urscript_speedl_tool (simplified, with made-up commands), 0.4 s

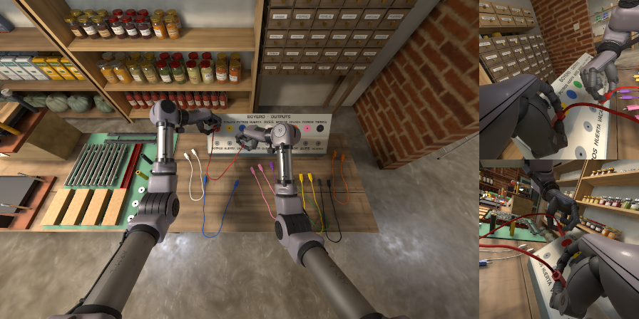R 9 617 386, -47 88 -8, -72 -34 60, 3, tips 15 32 109, 22 55 109, 5 45 63, -12 43 55, -28 40 51. L -106 571 439, 46 88 -9, -72 31 -62, 2, tips 15 -34 108, 22 -57 109, 5 -45 62, -12 -43 55, -28 -40 50. Base. Head 0 63. Camera 1538, 0 89 45, 100 0 0

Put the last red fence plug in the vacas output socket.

right: speedl(in_tool([-0.003, 0.001, 0.003, 0.00, 0.00, 0.00]), a=5)
right: rq_move(255)
right: set_thumb([-0.003, -0.020, 0.012])
right: set_index([0.000, 0.015, 0.013])
right: set_middle([0.000, 0.002, -0.004])
right: set_ring([0.000, 0.000, 0.000])
right: set_little([-0.001, 0.004, -0.004])
left: speedl(in_tool([-0.003, -0.001, 0.003, 0.00, 0.00, 0.00]), a=5)
left: rq_move(255)
left: set_thumb([-0.005, 0.024, 0.015])
left: set_index([0.000, -0.023, 0.018])
left: set_middle([0.000, -0.001, -0.004])
left: set_ring([0.000, 0.000, 0.000])
left: set_little([0.000, 0.000, 0.000])
set_base([0.000, 0.000, 0.000])
set_head([0.00, 0.00])
